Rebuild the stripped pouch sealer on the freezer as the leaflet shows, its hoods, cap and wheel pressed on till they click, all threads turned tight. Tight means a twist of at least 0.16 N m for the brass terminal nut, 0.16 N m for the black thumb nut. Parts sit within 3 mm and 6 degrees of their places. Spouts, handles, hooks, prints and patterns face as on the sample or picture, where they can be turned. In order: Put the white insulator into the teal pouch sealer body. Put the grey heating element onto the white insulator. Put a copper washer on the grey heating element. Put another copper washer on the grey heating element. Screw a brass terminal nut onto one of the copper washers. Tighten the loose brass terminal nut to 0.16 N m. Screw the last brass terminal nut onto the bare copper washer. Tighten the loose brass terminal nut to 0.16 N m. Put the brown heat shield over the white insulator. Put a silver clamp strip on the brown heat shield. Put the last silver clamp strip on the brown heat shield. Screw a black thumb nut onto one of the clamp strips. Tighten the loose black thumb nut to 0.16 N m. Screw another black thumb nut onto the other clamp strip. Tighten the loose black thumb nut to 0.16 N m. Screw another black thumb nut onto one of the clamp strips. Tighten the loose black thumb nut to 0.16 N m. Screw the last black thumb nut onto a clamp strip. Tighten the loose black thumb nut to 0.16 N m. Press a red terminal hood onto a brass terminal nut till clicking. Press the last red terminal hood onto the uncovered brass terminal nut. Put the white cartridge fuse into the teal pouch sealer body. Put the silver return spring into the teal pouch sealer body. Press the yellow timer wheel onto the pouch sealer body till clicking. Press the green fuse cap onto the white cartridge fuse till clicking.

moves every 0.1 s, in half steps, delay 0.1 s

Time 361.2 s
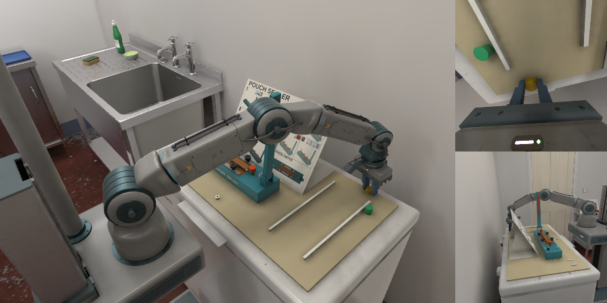C535 R606685446516598508455500589025e518597419

R455470486509494504500
R432478481515492506500
R411482476517490508500
R400482473517488508500
R396484472516488505500
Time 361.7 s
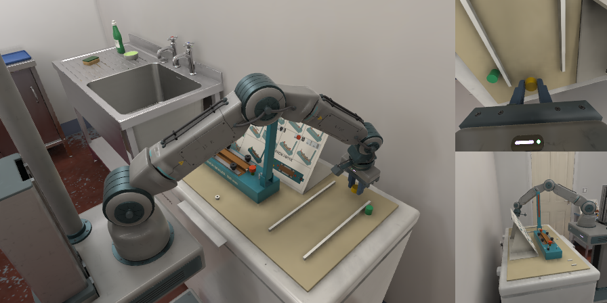C535 R587679441510597521448487584025e510575408

R396486472516488505500
R396486472514488505500
R396486472512490504500
R398486473510490503500
R396486475509490502500
